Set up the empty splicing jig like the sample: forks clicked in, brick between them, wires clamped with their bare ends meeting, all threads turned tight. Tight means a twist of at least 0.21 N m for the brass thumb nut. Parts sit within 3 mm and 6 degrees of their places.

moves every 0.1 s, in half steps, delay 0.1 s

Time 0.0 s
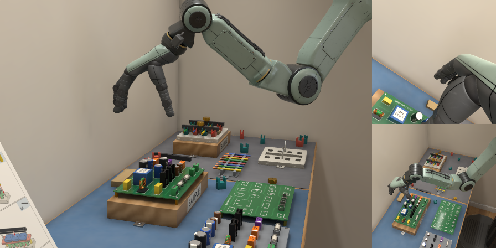C513 R474560551500600500405500531115t519487648i527625649m505626650r484626645e574546574

hold
Rm500498500
Ri497500500m500477498r500488501
Ri495500500m501448482r500451492
Ri493500499m502435455r502429465
Rm502451449r503438437
Rm502478463r503470443
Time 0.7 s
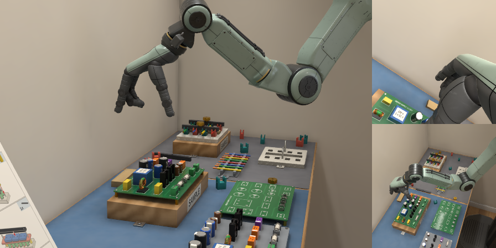C513 R474560551500600500405500531087t519487648i521623649m506564620r484564626e574546574

hold
Rm501498492r500500491
Ri499500500m500500494r500500498
R501504507t500503501i500497500
R500510518502498499500t500507501i500494500
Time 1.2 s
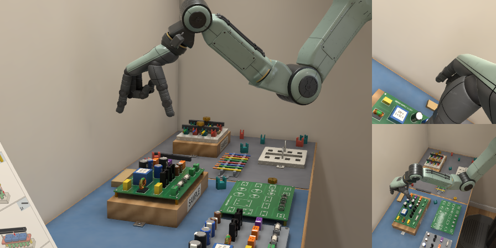C513 R474561552500600500405500531080t520487648i519620650m508553590r486548580e574546574

R501514528502496499500t500510501i500491500
R500518534500494500500t500511501i500491500
R502524548503492500500t500511500i500490500
R502534570504492499500t500511500i500489500
R504540584504490499500t500510500i500489500
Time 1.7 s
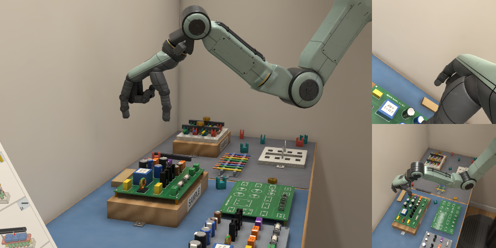C513 R475567564501600502403500525056t520504649i520604650m508553590r486548580e578550581

R503542592506488500500t500510500i500489500
R505540594506488500500t500510500i500489500
R505538594506488498500t500509500i500489500
R503536595506486498500t500509500i500489500
R503532595506486500500t500510500i500495500
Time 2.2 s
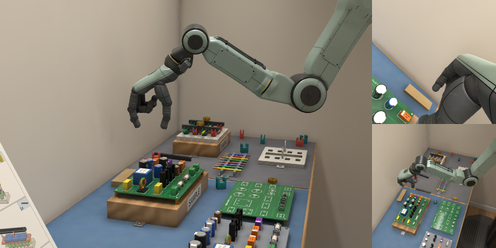C513 R476577588502600507401501514035t520517649i520589650m508553590r486548580e583554590

R504532597506488500500t500510500i500496500
R504528597506488500500t500504499i501493499m500500499r500500499
R503524595506488500500t501518495i503477494m500500497r500500497
R503522592507488502500t500501500i500499500m500500501r501500500
R503516577506490500500t500502500i500501500m500500501r500500501
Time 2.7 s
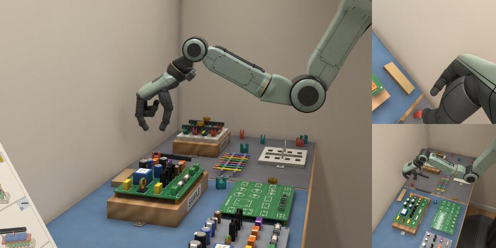C513 R476585617500599513400500500008t520535646i522570647m508553588r487548578e587556602

R504512557504492499500t499494502i498513503
R502510551506492500500
R501516560506492500500
R502526567504490502500
R504542568504490502500
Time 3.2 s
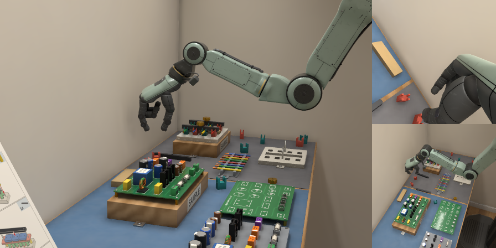C513 R477589632499599517400500492020t519529648i520583650m508553590r486548580e587556607

R503556556506490500500
R502564536506490500500
R502556517504492502500
R500540503
R500522500501498502500
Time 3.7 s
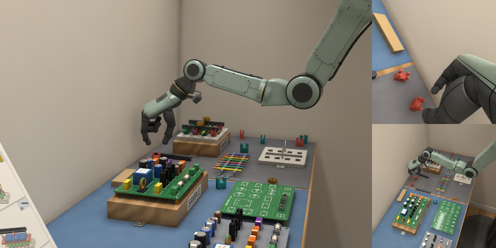C513 R477605643497598520401500484020t519529648i520583650m508553590r486548580e588556611

R500510500
hold
hold
R502502499
R500516497
R499530498500498500500
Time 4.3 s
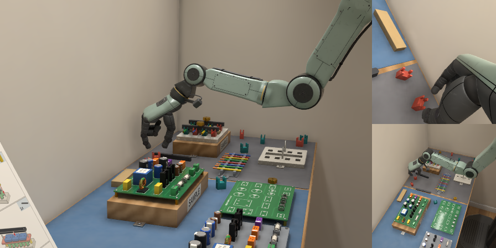C513 R477606643496598520401500483020t519529648i520583650m508553590r486548580e589556611

R499538498
R498534501
R500520500
hold
hold
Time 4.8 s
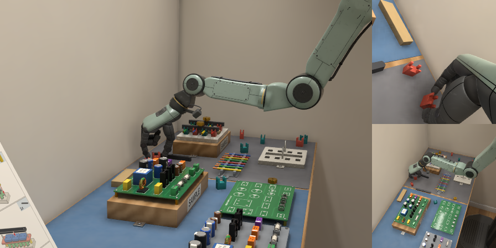C513 R477615643496598520402500482020t519529648i520583650m508553590r486548580e589556611

hold
Rt500502500i500498500
Rt500505500i500495500
Rt500505500i500495500
Rt500504500i500494500
Rt500504500i501494500
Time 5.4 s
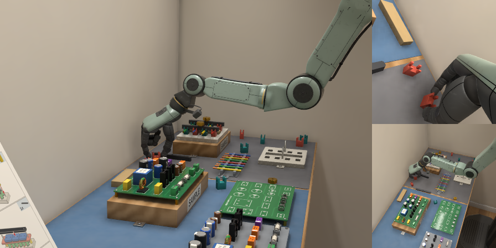C513 R477614643496598520402500482015t519532649i520579650m508553590r486548580e589556611

Ri501494500
Rt500500499i500498500
Rt501508498i501491497m500500498r500500498
Rt502517495i503483494m500500496r500500496
Rt502523493i504478492
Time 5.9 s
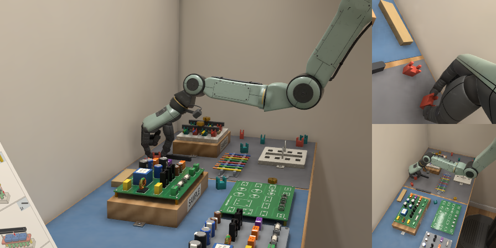C513 R477614643496598520402500482011t519534648i521575650m508553589r486548580e589556611

R500498500i503480493m500500496r500500496
R500486500500504500500t502523493i503479492m500500496r500500497
R503472500500510500500m500500496r500500497
R508454501500520500500m500500496r500501497
R517442504500530500500
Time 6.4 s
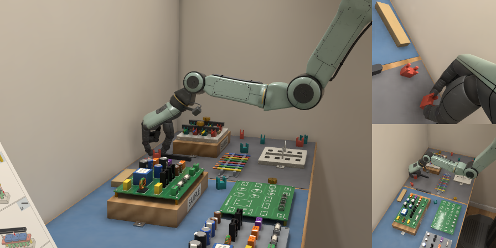C513 R478610643497598521401500488009t519535648i521574650m508553582r486549573e590556610

R531440508500534500500m500500496r500501497
R546444513502536499500
R558460518500538497500t503522493m500500497r500501497
R565474520499536498500m500501497
R561488519500530500500
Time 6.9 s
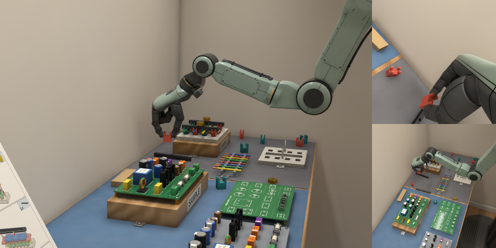C513 R488597646503598520402500518009t519535648i521574650m508553578r486550570e596559607

R551494516502526499500r500501498
R546498513500524497500
R546500513500524497500
R557502517500528497500
R568500521502534499500
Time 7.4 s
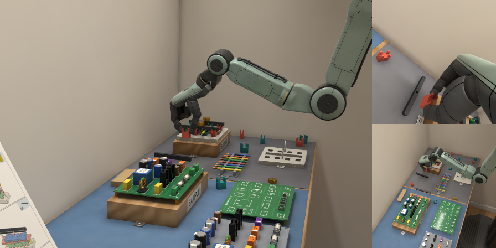C513 R503595650508598518410500543010t519535648i521574650m508554576r486551567e605562604

R574500521502536499500
R574502521502538499500
R572502522502538499500
R572500522499536498500
R575500522499536498500
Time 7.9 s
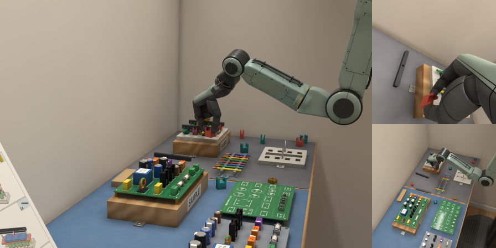C513 R523595656514598515429499571010t519535648i521574650m508554576r486551567e616565601

R575500522500538497500
R575500522500538497500
R575502522502538499500
R575502522502536499500
R575500522500536497500
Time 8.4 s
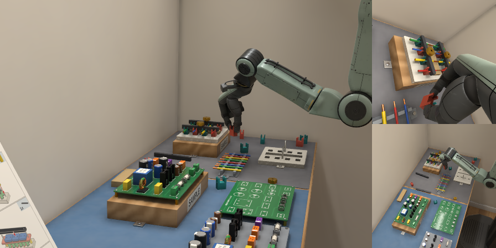C513 R544595662518598509459500591009t519535648i521574650m508554576r486551567e624565598

R575500522500538497500
R575500522500538497500
R575502522500536497500
R573500524502536499500
R572500522502536499500
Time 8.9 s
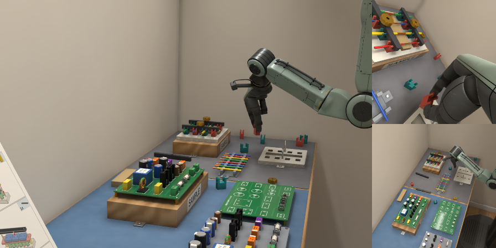C513 R567595669520598501496500600009t519535648i521574650m508554576r486551567e631566595

R568500521499534498500
R554502517499528498500
R540502513500520497500
R532508509500518497500
R528516508500518497500
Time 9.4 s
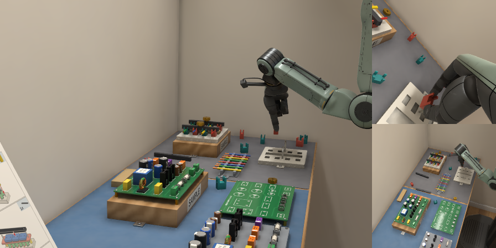C513 R582595673520598495523500597009t519535648i521574650m508554576r486551567e632566594

R518518506502512499500
R507518502500506500500
R501512502500504500500
R500506500
hold
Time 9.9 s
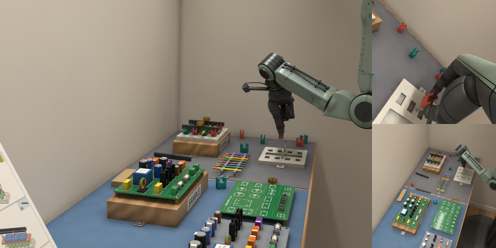C513 R586599674520598494532500595009t519535648i521574650m508554576r486551567e632566594

hold
hold
R497512500t504522493i503480493
R496526498503498500500
R497536497
